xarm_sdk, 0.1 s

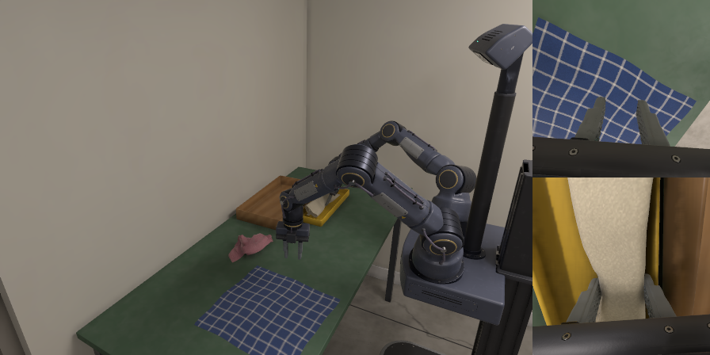R 660 -364 34, 32 0 -95, 95 0 32, 47. L 509 262 142, 0 0 -100, -95 -32 0, 37. Base. Camera 7 1233 922, 48 -78 -40, -86 -51 -4
right.set_servo_cartesian([660.3, -364.2, 33.6, 161.5, 0.0, 89.9])
right.set_gripper_position(362)
left.set_servo_cartesian([508.7, 261.6, 141.6, -179.8, -0.1, -71.3])
left.set_gripper_position(284)
base.move(0.0, 0.0, 0.0)

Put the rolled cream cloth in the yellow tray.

right.set_servo_cartesian([661.8, -363.8, 31.5, 160.5, -0.2, 89.9])
right.set_gripper_position(285)
left.set_servo_cartesian([508.7, 261.6, 141.5, -179.8, -0.2, -71.3])
base.move(-0.2, 0.0, 0.0)
